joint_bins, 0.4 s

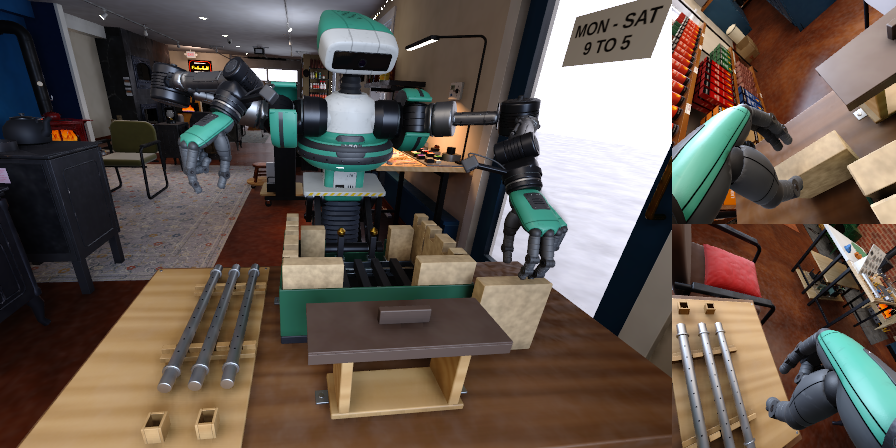R joints 143 72 -124 124 -111 94 -88, 459 -332 284, 1 0 -100, 70 -71 1, 20, tips 15 23 124, 15 71 126, 7 43 74, -10 40 66, -22 39 59. L joints 110 55 -109 96 68 -53 51, 611 247 180, 1 0 -100, -100 0 -1, 40, tips 15 -19 124, 24 -74 126, 6 -75 125, -10 -40 66, -22 -39 59. Torso joints 246. Base. Camera 1072 -157 455, -92 12 -38, 11 99 4

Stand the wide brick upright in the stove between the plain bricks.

128 128 128 128 128 128 128 53 128 128 128 128 128 128 128 128 128 128 128 128 128 128 128 120 124 118 123 120 141 136 97 128 126 128 128 130 128 128 130 128 128 128 128 128 128 128 128 128 128 128
